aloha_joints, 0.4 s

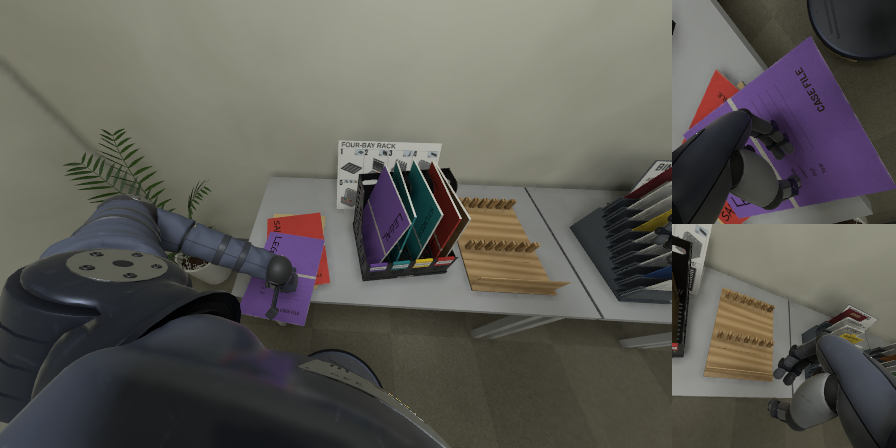R joints 80 76 -62 110 75 -82 35, 513 -382 1247, -9 0 -100, 99 -5 -9, 22, tips 15 28 124, 23 65 125, 6 65 125, -10 40 66, -22 39 60. L joints 37 61 -98 115 24 -67 11, 267 336 829, -13 71 -69, -40 60 69, 26, tips 15 -26 124, 23 -67 125, 7 -68 125, -10 -40 66, -21 -39 59. Torso joints 863. Base. Head 26 54. Camera 116 31 1564, 52 25 -81, 43 -90 0
[0.647, 1.059, -1.706, 2.001, 0.423, -1.172, 0.198, 0.27, 0.015, -0.026, 0.124, 0.023, -0.067, 0.125, 0.007, -0.068, 0.125, -0.010, -0.040, 0.066, -0.021, -0.039, 0.059, 1.393, 1.318, -1.086, 1.915, 1.302, -1.428, 0.618, 0.23, 0.015, 0.028, 0.124, 0.023, 0.065, 0.125, 0.006, 0.065, 0.125, -0.010, 0.040, 0.066, -0.022, 0.039, 0.060, 0.863, 0.000, 0.000, 0.000, 0.449, 0.950]

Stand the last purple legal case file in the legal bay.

[0.546, 0.961, -1.891, 2.134, 0.128, -1.404, 0.024, 0.27, 0.015, -0.027, 0.124, 0.023, -0.067, 0.125, 0.007, -0.067, 0.125, -0.010, -0.040, 0.066, -0.021, -0.039, 0.059, 1.393, 1.318, -1.086, 1.914, 1.302, -1.428, 0.618, 0.23, 0.015, 0.028, 0.124, 0.023, 0.065, 0.125, 0.006, 0.065, 0.125, -0.010, 0.040, 0.066, -0.021, 0.039, 0.059, 0.863, 0.000, 0.000, 0.000, 0.451, 0.951]
